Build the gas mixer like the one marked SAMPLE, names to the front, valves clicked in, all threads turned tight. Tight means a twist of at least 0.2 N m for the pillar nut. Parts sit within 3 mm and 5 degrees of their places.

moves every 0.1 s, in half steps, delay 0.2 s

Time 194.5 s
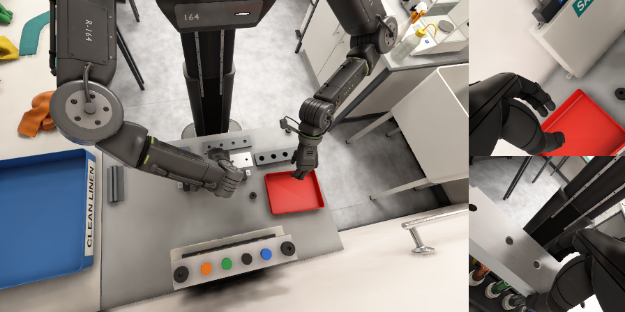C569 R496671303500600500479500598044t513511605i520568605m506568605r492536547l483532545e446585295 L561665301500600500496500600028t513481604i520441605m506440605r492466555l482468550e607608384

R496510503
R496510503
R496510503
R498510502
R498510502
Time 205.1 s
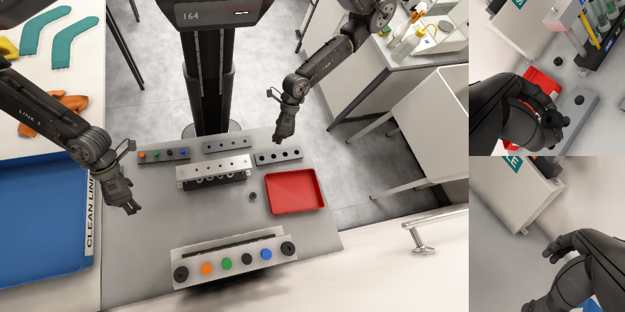C569 R438665275500600500538500408062t513502605i520577606m506577606r492534555l482533550e377581333 L552682337501600500513500599019t513476604i520444605m506444605r492466548l482466544e608605403

L409428414
L411428416
L418440421
L427458430e436540416
L444486447e449526437
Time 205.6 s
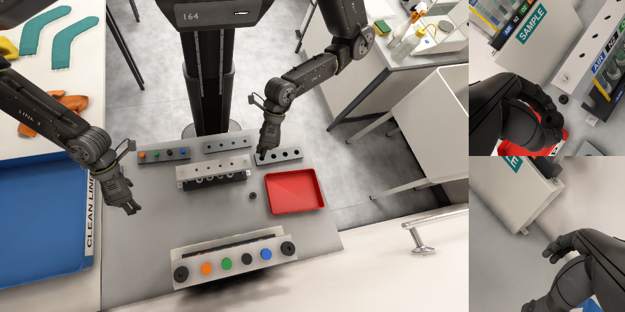C569 R438665275500600500538500408062t513502605i520577606m506577606r492534555l482533550e377581333 L534668319501600500513500599019t513476604i520444605m506444605r491465547l482465543e597619388

L465512469
L484524486
L498520498
L500510502
R502498502
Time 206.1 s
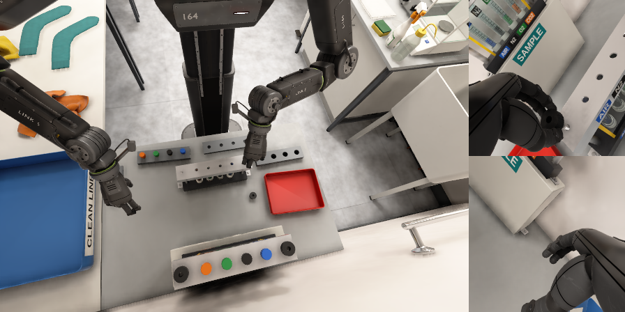C569 R438665275500600500538500408062t513502605i520577606m506577606r492534555l482533550e377581333 L523665309501600500513500599019t513476604i520444605m506444605r491465547l482465543e588625377

hold
hold
hold
L503502504502500500500
L503504506504500499500
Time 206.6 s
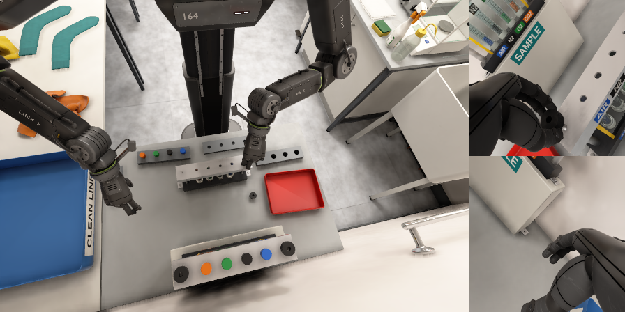C569 R438665275500600500538500408062t513502605i520577606m506577606r492534555l482533550e377581333 L523667309500600500513500599019t513476604i520444605m506444605r491465547l482465543e587625377

L503508504
L501512504t502487496i498508498m499507497r500499500
L500514502
L501512504
hold
